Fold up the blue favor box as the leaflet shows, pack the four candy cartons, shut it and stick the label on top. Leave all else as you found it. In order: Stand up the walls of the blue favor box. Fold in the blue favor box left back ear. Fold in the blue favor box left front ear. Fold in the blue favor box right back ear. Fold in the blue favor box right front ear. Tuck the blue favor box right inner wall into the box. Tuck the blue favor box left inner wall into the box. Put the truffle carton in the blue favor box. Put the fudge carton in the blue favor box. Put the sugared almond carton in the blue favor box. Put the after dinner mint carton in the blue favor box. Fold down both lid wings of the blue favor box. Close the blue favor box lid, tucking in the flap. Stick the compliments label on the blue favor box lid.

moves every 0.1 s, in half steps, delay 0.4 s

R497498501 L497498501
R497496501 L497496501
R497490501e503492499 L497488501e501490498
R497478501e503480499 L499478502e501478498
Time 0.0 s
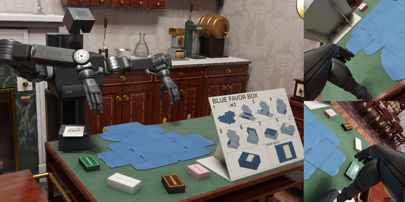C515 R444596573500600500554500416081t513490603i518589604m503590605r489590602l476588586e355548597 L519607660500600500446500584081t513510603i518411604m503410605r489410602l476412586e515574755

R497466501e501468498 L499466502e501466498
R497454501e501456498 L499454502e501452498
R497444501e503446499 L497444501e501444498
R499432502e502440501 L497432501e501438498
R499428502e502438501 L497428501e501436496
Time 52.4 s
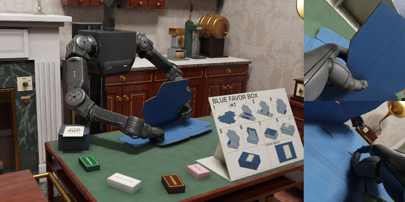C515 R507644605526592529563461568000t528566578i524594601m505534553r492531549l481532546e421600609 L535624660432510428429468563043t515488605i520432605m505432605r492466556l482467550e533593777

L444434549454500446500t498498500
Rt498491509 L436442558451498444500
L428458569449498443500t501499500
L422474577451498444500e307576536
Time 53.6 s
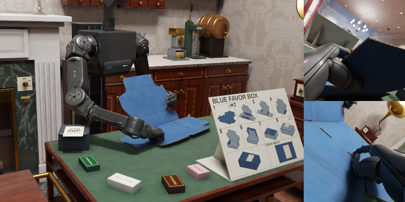C515 R507644605526592529563461568000t527565580i525592602m505534553r492531549l481532546e421599609 L515614679439511422430540560043t512488605i520432605m505432605r492466556l482467550e489610789

L503500502i500503500m500503500
L517496521500500500500t500496499i500502500m500502500r500500499
Rt499492508i499487503 L534494543t501486498i500506499m500506499r500500498l500500499
Rt499492507 L552490565t502475494i499512498m500511497r500500497l500500498
L566488577502502494500t502473492i499514497m500513496l501500498
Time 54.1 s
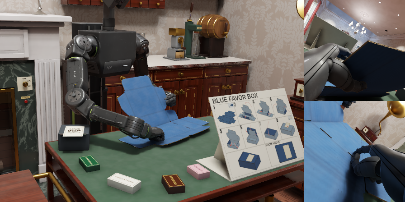C515 R507643605526592529562461568000t527565580i525592602m505534553r492531549l481532546e421599609 L515614680439511421431542559045t513489605i520432605m505432605r492466556l482467550e486611789

L573482567505508479500t499508501i500497501m500498501r500500502l500500501e549466531
R497516501 L575478550510516461500t498520504i501492502r500500502e579464523
R497502501e491494492 L569476523516522445500t498522505m500492503
R497484505495502504500e480486484 L561474503519526438500t500508501r500500501
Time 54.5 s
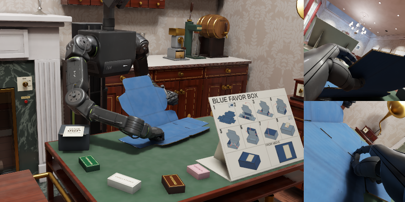C515 R507643605526592529562461568000t527565580i525592602m505534553r492531549l481532546e421599609 L519613685439511421431542559026t513478603i520439604m505439604r492466554l482467549e487609791

R492470526488508511500t500493507e456482479 L551476489520526436500
R484458555482516519500 L546474483520526433500t500498500
R474458589473522528500t501503498i499494502 L541474482520526433500
R472464610471526531500t501507494i500503500 L540474484520526433500t500499500
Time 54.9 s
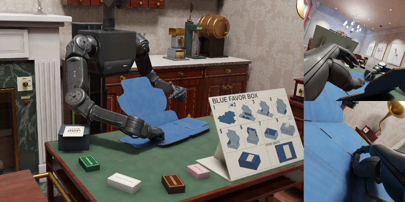C515 R507643605526592529562461568000t527564580i524591602m505534553r492531549l481532546e420599609 L530611695437524426443550565035t512485604i520437605m505437605r492466555l482467550e496604795

R476486601475524526500t501507493i500508498 L541476482520526433500
R483510573482520519500i500511497 L543478481520526433500
R490528542 L543480474522524433500
R494534520i500505498 L540484467524522434500
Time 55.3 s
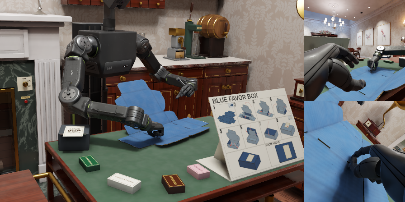C515 R505639610519596519570473566000t527558586i524580605m505534553r492531549l481532546e412597606 L538608693441553439472557577036t513485605i520437605m505437605r492467556l482467550e512597794

R497526508 L539488451530518436500
R495520504499500502500 L537494433535510439500
L532508405540492452500
Ri501499501 L526522379542474468500
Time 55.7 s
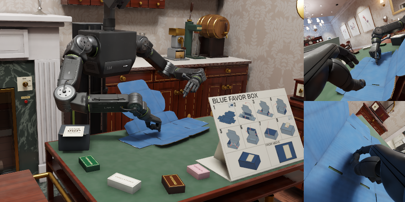C515 R502639623508600506580490560000t528565580i524590603m505534553r492531549l481532546e408595605 L545606690457578454504553585036t513485604i520437605m505437605r492467556l482467550e525590789

Ri501496502 L515532359541460482500
Ri501494503 L508534348540450491500
Ri501495502 L503536344539446496500e529510328
Ri501495502 L501536345538446497500e528484327
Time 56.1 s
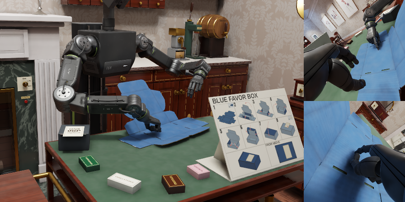C515 R502640624509599506580489559000t528565579i523596600m505534553r492531549l481532546e407596606 L552606681482594472525532591036t513485604i520437605m505437605r492467556l482467550e536586779

Ri501494503 L501540345538446497500e524458325
L501540347537446496500e515436321
Ri501493503 L504538361534450497500e499434326
Ri501490504 L504532381529456496500e483438345
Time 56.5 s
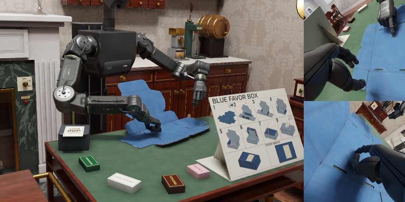C515 R502641624509599507580489559000t528565579i524597600m505534553r492531549l481532546e407596606 L555611660493599492505508600036t513485604i520437605m505437605r492467556l482467550e543589755

Ri500489504 L501520421519470496500
hold
Ri500488504
Ri500487504
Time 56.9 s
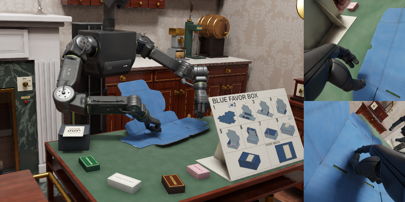C515 R502641624509599507580489559000t528565579i524597600m505534553r492531549l481532546e407596606 L555618637493599512477487596036t513485604i520437605m505437605r492467556l482467550e546581728

hold
Ri500487504
hold
hold
